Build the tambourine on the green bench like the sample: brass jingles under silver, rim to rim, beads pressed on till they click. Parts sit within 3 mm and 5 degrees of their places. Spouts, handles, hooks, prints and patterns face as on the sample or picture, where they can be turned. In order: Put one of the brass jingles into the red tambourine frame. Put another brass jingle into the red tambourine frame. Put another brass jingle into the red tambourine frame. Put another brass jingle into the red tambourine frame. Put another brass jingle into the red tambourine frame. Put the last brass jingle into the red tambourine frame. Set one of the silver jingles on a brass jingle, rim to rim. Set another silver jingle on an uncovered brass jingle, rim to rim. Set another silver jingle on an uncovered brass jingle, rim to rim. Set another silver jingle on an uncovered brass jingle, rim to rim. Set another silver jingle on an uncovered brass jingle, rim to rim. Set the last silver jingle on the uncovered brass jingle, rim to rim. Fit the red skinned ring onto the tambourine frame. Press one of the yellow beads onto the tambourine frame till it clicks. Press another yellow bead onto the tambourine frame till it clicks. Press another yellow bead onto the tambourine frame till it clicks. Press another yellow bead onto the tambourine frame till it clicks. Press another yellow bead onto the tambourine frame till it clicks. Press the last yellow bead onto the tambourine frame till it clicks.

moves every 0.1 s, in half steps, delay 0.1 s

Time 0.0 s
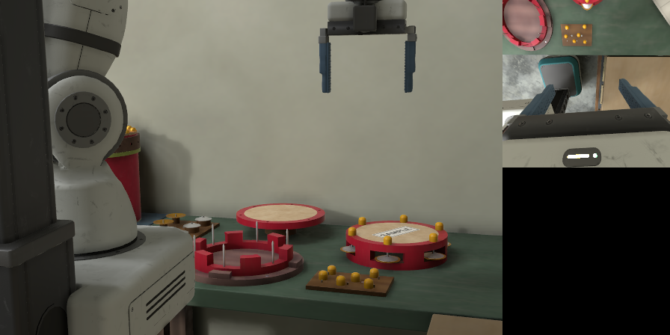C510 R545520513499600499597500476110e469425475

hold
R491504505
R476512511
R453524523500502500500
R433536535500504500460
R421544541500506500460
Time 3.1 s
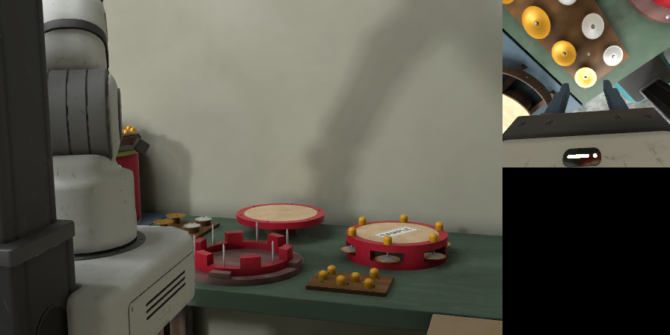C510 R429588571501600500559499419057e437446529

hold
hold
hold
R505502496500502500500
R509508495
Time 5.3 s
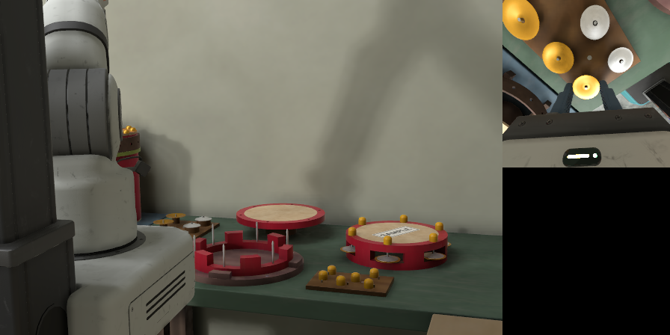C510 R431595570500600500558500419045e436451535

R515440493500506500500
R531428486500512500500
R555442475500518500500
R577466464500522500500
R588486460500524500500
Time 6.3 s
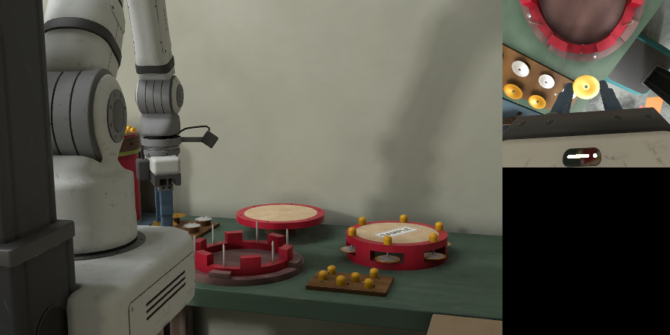C510 R467581554500600500523500403045e459438517

R594502459499524498500
R588504460500522500500
R572508468500516500500
R551510476499510498500
R526506490
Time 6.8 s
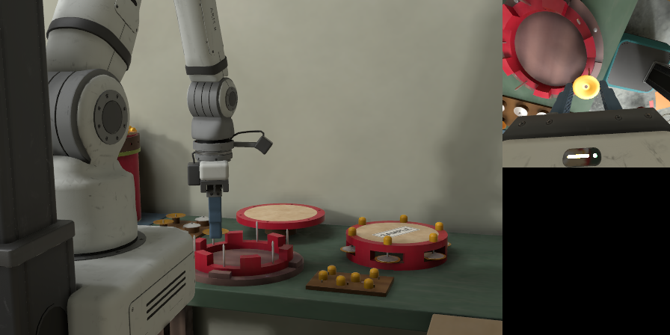C510 R488583545500600500505500400045e472438513

R508502498
R500500500
hold
hold
R500506500
R500514500
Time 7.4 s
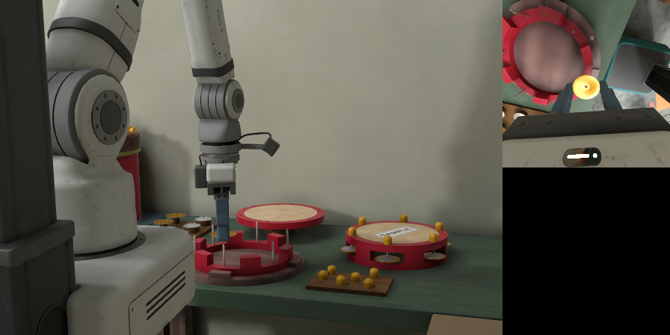C510 R489583545500600500505500400045e473438513

R500522500
R500526500
R500534500
R500538500
R500536500
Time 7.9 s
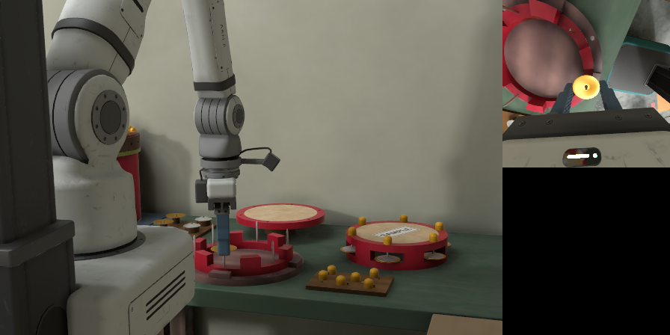C510 R489593545500600500505500400045e476444520

R500530500
R500522500
R500512500500500500510
R500504500
hold
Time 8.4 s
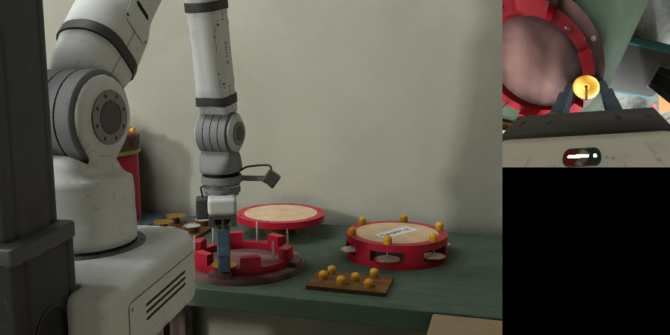C510 R489597545500600500505500400054e478448524

hold
hold
hold
R500478500
R498454501
R488434508500496500500
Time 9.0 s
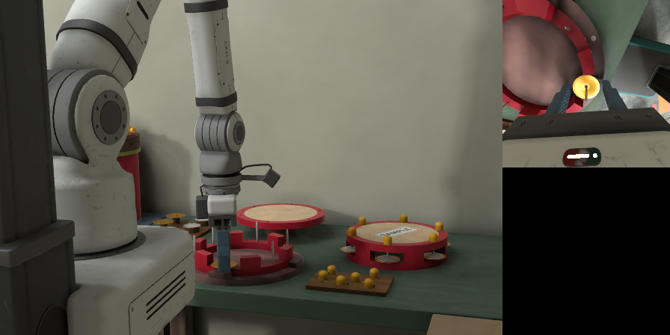C510 R489594545500600500505500400055e476444521

R473428521500490500500
R446448542500480500500
R424474559500470500500
R414490568500464500500
R412496569500462500500
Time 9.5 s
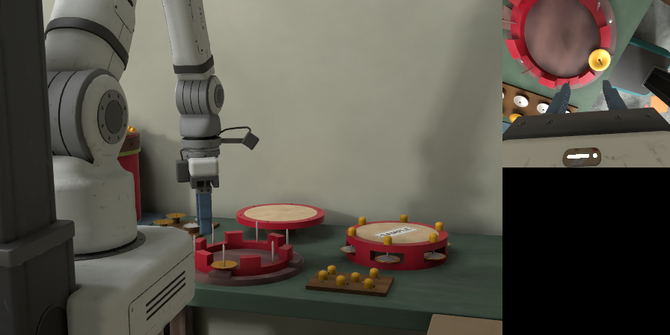C510 R476581555501600500522500403055e462438517

R414500566501462502500
R416502566501460502500
R416502566500460500500
R414504566500462500500
R416516566501464502500
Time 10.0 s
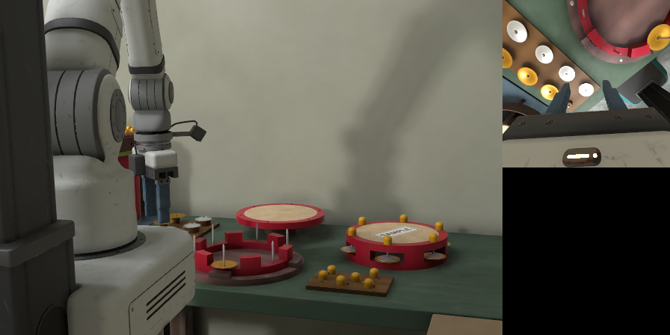C510 R450581575501600500559499419055e449443526

R421530562501468502500
R439540548501474502500
R461540531500484500500
R483524514500492500500
R495508504
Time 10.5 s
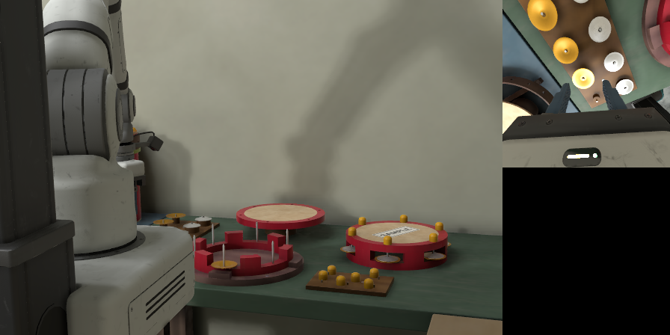C510 R436590585501600499574499433055e441452536

hold
hold
hold
R501512498
R501524498
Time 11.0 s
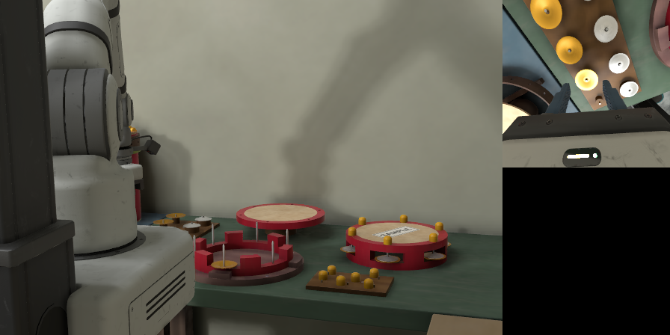C510 R436591585500600500574500433055e441453536

R502532499
R501532502
R500524500
R500514500
R499506498
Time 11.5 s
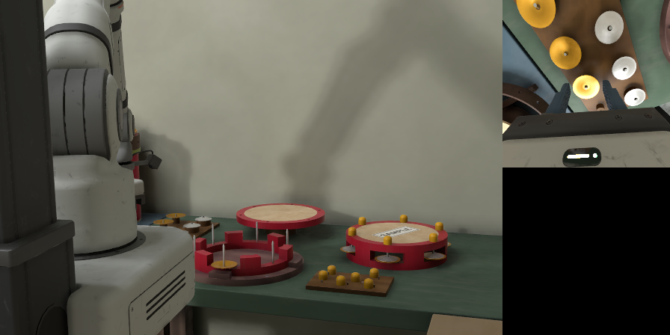C510 R436598585500600500574500433055e440457540

hold
hold
R500500500500500500487
hold
hold
hold
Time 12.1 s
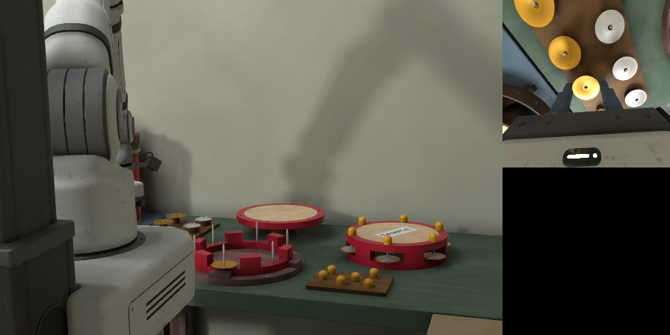C510 R436598585500600500574500433043e440458541

R500498500500500500497
hold
R500488500
R499470498
R510446493
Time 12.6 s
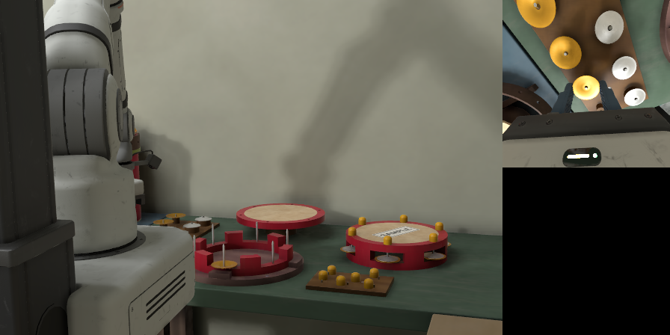C510 R436595585500600500574499433043e440456539

R527426485500496500500
R553432473500494500500
R578460461500492500500
R593484455500492500500
R598494451500490500500
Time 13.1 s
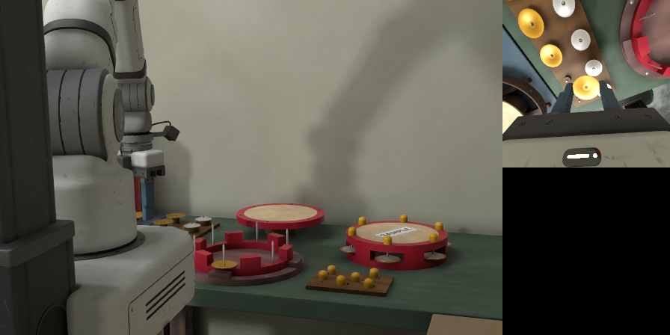C510 R452582578500600500578500437043e450444528

R597498449500490500500
R598500451499490498500
R598500451499488498500
R600500450499488498500
R599500449499490498500
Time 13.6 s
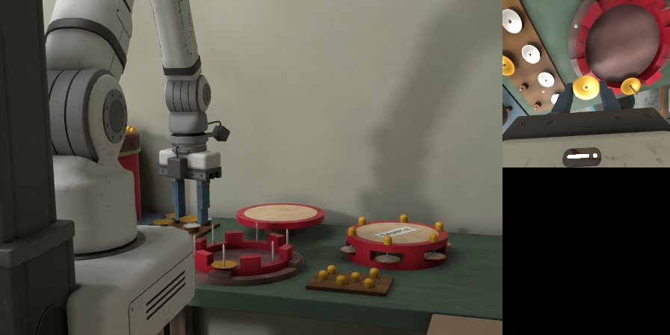C510 R478582564500600500584501445043e465441521

R600500450499490498500
R598500451499490498500
R598502451499490498500
R587506456499492498500
R569510466
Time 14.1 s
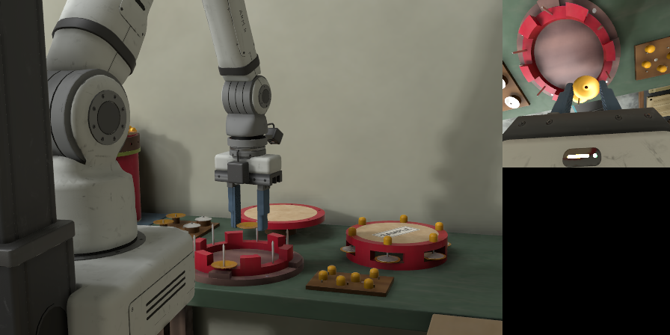C510 R506583551500600500588501453043e480442514

R544508480499498498500
R519504492
hold
hold
hold
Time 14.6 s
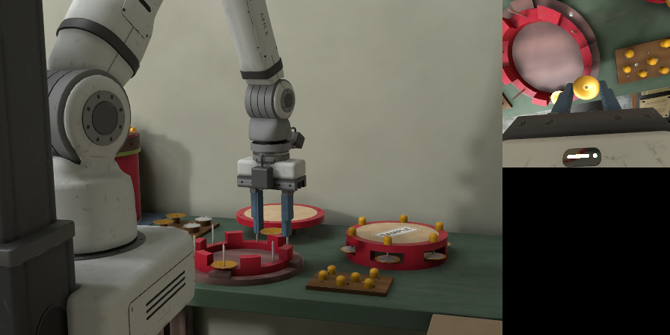C510 R510584549500600500589500454043e484443513

R500506500
R498514501
R499522502
R501526502
R500532500
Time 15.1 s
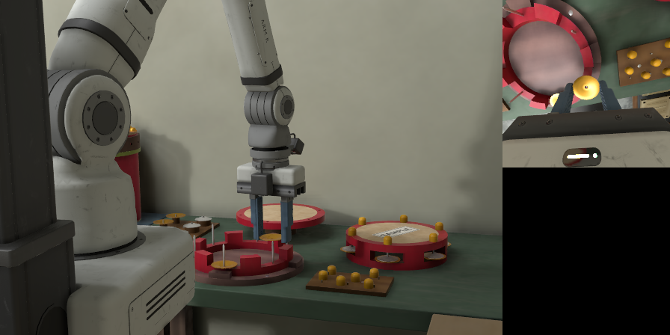C510 R510588549500600500589500454043e486445516

R499536498
R500536500
R500532500
R500522500
R499512498500500500512
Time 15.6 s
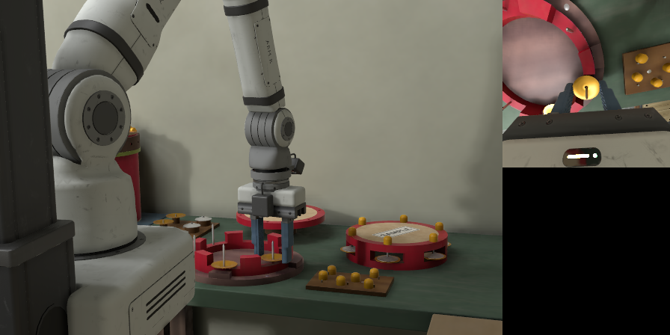C510 R510597549500600500589500454043e489451521

R500504500
hold
hold
hold
hold
R500480500
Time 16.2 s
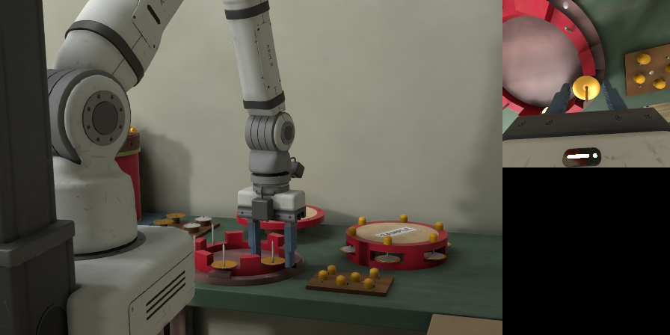C510 R510597549500600500589500454055e490451522

R498458501
R491436505500498500500
R479428515
R454444535500496500500
R430468553500492500500
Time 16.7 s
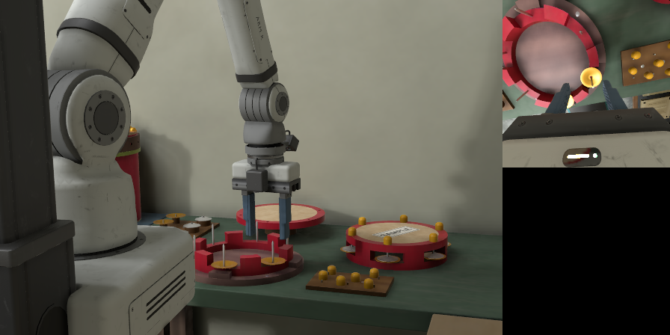C510 R505582553501600500589500455055e480442515

R419488565500490500500
R416496566501490502500
R415500564501490502500
R413500564501490502500
R413502564501490502500
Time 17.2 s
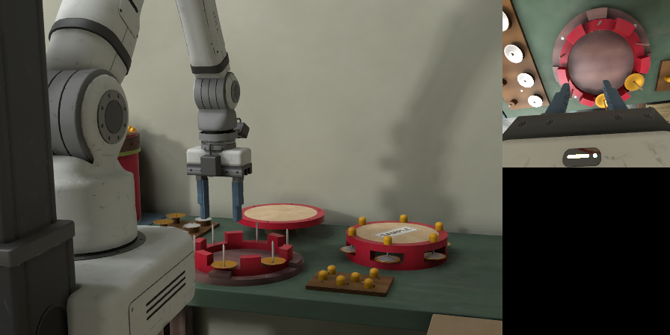C510 R479581572500600500594500465055e467443523

R416500566500490500500
R415500564500488500500
R415500564501488502500
R415500564501490502500
R417504563501490502500
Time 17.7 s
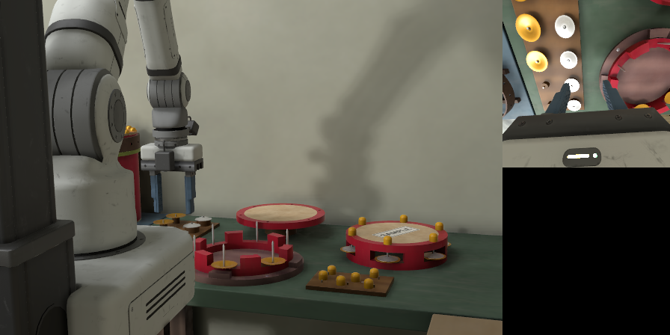C510 R459581587500600500596499474055e454448531

R418518561501490502500
R425532556500492500500
R444540542500494500500
R464538526
R485522511
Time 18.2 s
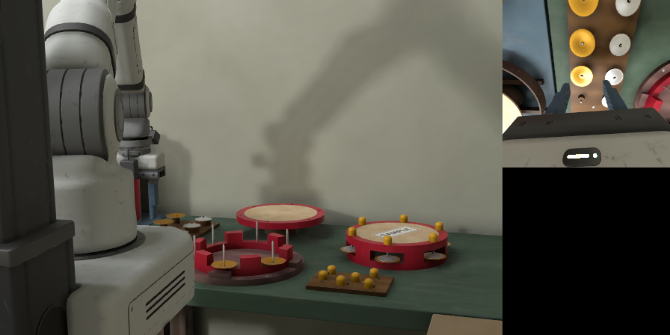C510 R441590600501600499598499480055e444458541

hold
R500500500
hold
R500502500
R502510499
R502522499
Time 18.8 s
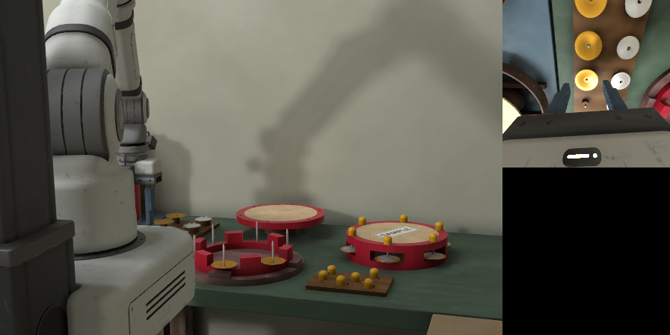C510 R441591600500600500598500480055e444459542

R502530499
R502532499
R500524500
R500514500
R500504500
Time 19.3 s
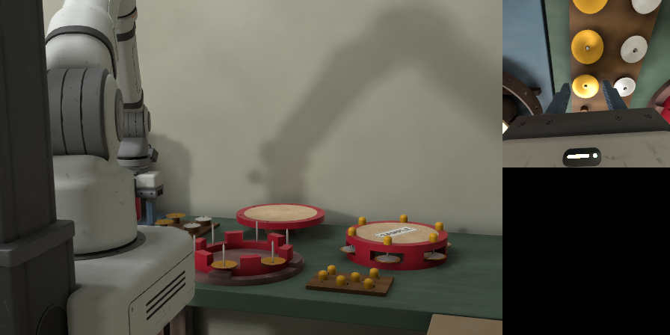C510 R441598600500600500598500480055e444464546

hold
R500500500500500500486
hold
hold
hold
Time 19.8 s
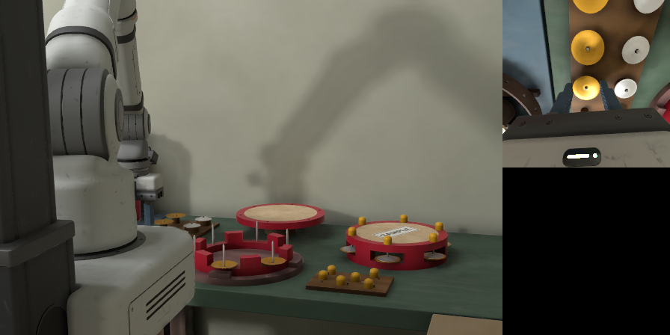C510 R441598600500600500598500480045e444464546

R499496498
R499482498502500499495
R501464498
R509440489
R520428477
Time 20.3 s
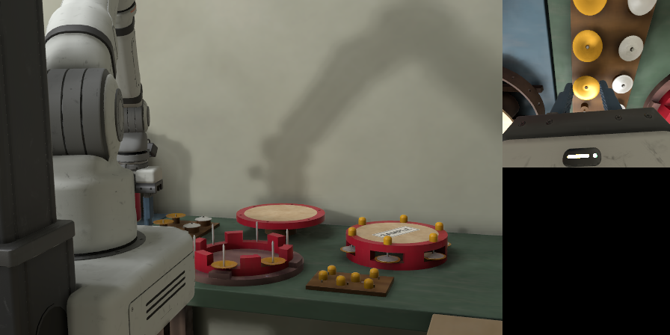C510 R442591599500600501598500480044e444458542

R538442455
R553466435498500501500
R561484427
R563494424
R564500424
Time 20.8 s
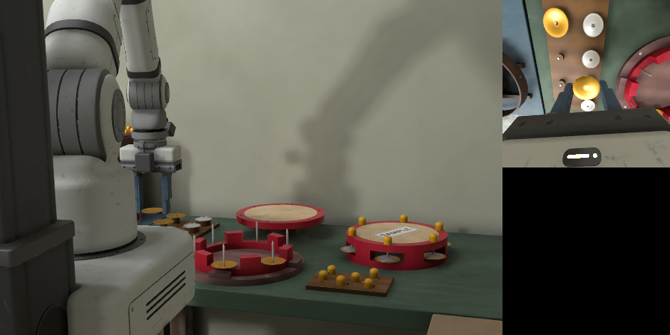C510 R456582583500600500598500480044e452446530

R564500424
R564502424
R562504429
R549506443
R535508458
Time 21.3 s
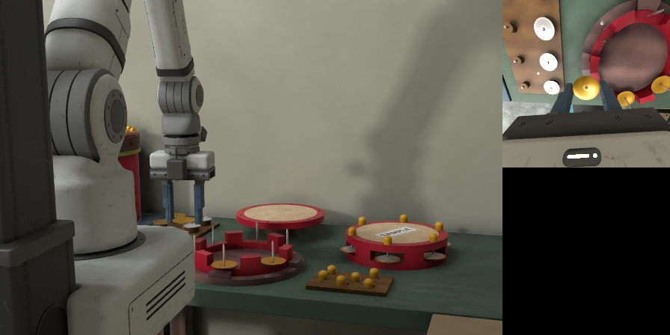C510 R472583564499600500598501480044e462441522

R518506478
hold
hold
hold
R500506500
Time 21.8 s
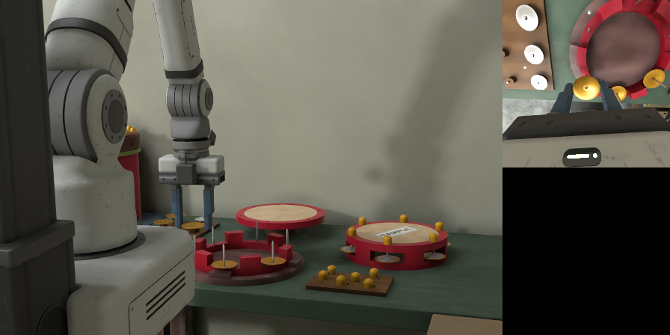C510 R475583561500600500598500480044e464441521

R501514502
R501522502
R500528500
R500534500
R500536500
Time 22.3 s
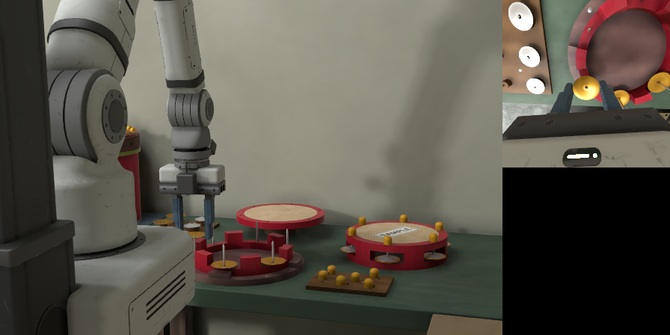C510 R475590562500600500598500480044e465445526

R500534500
R500530500
R500522500
R500512500500500500510
R499504498
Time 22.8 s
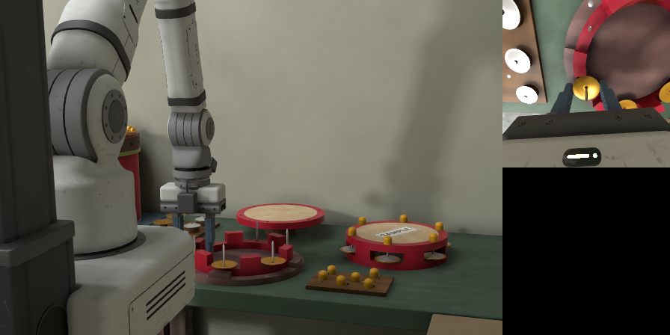C510 R475597562500600500598500480045e466450532

hold
R500500500
hold
hold
R500482500
R498460501
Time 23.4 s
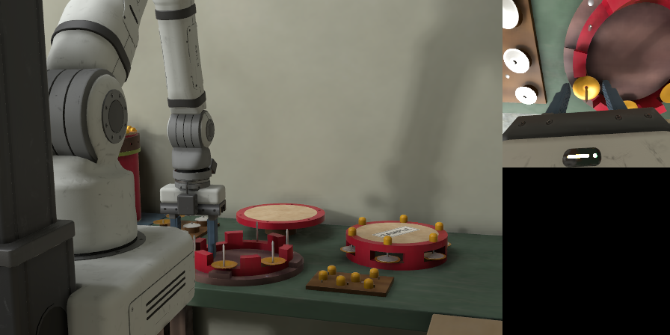C510 R475594562500600500598500480054e466449531

R496438507
R489430520500500500503
R475444547
R462466574
R454486589
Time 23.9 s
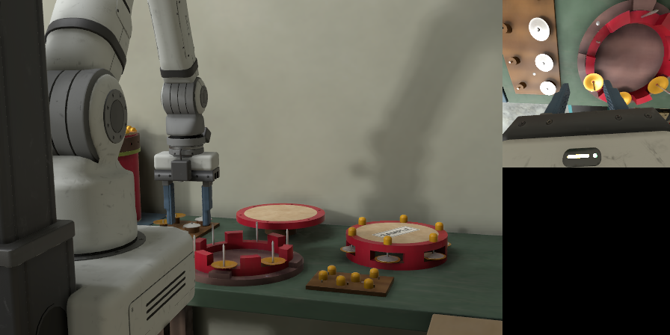C510 R470581571500600500598500480057e460443524

R453496592
R451500592
R451500592
R451502592
R453506592
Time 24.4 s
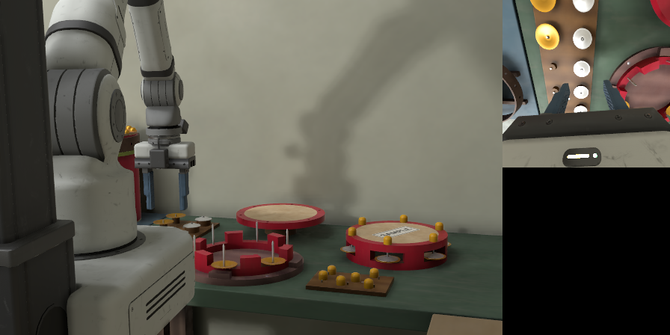C510 R456581596500600499598500480057e452452536

R454518587
R458532580
R468540560
R482538537
R493522517
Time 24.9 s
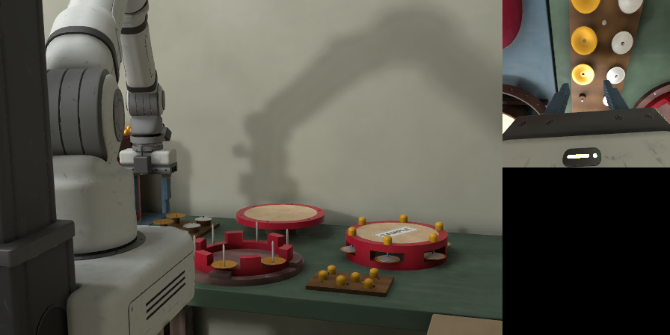C510 R447589615500600499598500480057e447466547

R497506505
hold
hold
R501510498
R501522498
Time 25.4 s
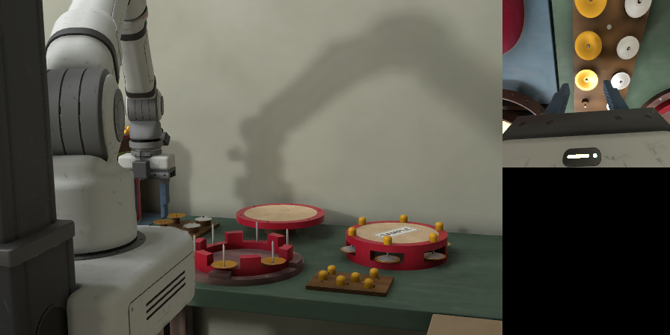C510 R446592615500600500598500480057e447467548

R502532499
R502532499
R500524500
R500514500
hold
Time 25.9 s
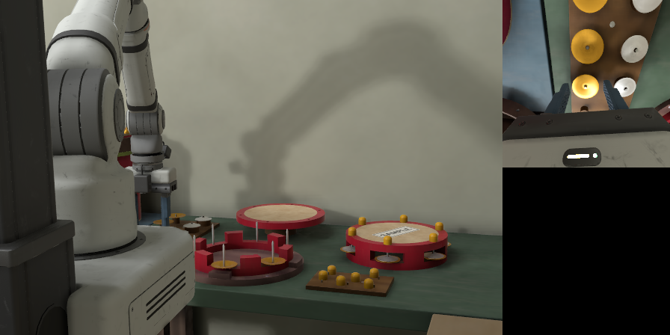C510 R447598615500600500598500480057e447472551

hold
R499500498500500500484
hold
hold
R500498500
hold
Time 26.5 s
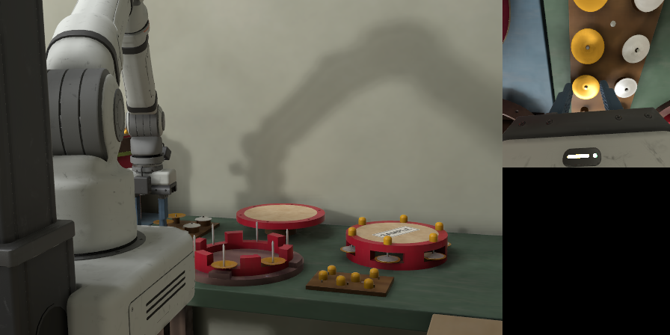C510 R447598615500600500598500480045e447472551

hold
R500496500500500500495
R500478500
R503456497
R519434488
